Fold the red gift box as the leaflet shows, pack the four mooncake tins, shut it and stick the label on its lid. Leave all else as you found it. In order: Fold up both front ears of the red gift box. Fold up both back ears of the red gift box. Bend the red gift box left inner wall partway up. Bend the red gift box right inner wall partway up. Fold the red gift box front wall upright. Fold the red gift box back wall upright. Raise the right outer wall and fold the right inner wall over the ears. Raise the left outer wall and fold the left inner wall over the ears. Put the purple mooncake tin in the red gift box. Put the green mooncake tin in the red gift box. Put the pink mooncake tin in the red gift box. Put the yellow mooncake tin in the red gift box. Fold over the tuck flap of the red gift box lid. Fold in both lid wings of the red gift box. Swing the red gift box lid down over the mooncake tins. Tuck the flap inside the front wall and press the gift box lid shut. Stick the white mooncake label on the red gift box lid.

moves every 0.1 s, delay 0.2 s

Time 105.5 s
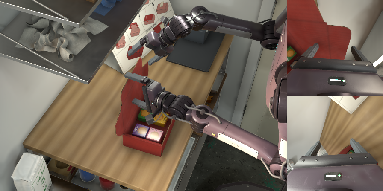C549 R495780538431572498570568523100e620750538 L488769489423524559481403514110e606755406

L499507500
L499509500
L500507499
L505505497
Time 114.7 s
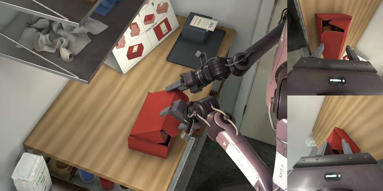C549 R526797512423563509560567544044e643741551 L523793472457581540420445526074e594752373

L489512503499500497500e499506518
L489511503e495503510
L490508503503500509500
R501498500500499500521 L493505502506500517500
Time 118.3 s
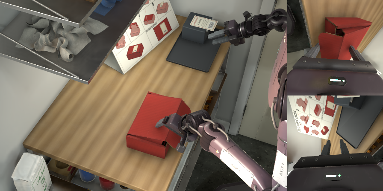C549 R575793587419553523555583503030e680734519 L524812472462584540418450527097e592753375

R532499548494510503500
R529499544494509503500
R525500539495508502500
R517500528496506501500
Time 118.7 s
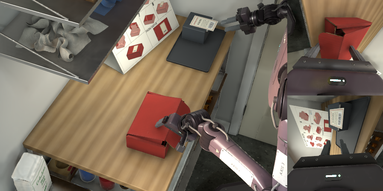C549 R590793608420552530550585486030e679733524 L524812473462584539418450527097e592753376

R509499516498504501500
R503500507
hold
hold
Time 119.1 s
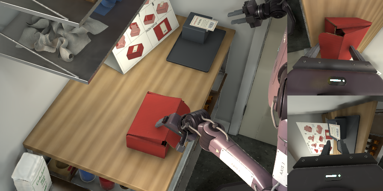C549 R596793617421551533547586480030e678733528 L524812473462584539418450527097e592753376

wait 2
R497500500
R496501500
R495501500
hold
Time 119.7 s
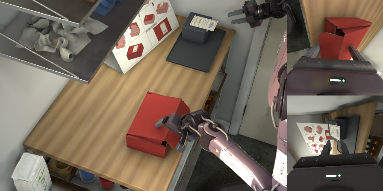C549 R595793617421551534547586480030e678733528 L524812473462584539418450527097e592753376

hold
L505505498497502491510
L507497497498504493513
L508500498
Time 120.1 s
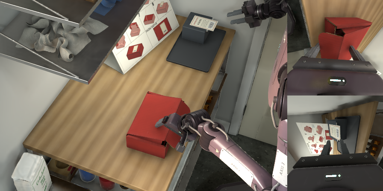C549 R594793617421551534547586480030e678733528 L523810472461583540418449527095e593753375

R500499499
hold
hold
hold
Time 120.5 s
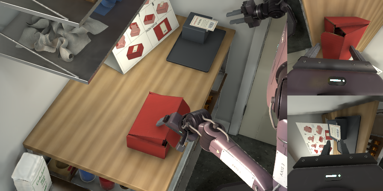C549 R594793617421552534548586480030e678733528 L525810472465585540418452530110e594753376

hold
L504498499498501493500
L505494498496501489500
L505492498495500487500
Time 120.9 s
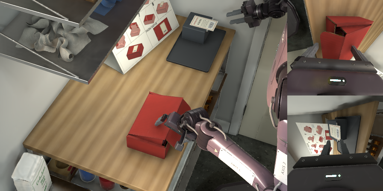C549 R594793617421552534548586480030e678733528 L525810472471587539415458531110e596754380

L503492498495500487500
L502493498495500488500
L501493498495500489476
L497495500497500492500
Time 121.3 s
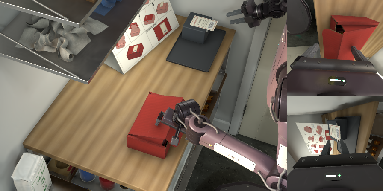C549 R594794617421552534548586480030e678733528 L527806472488594532408477533110e602756400

L492496502
L493498501
hold
hold
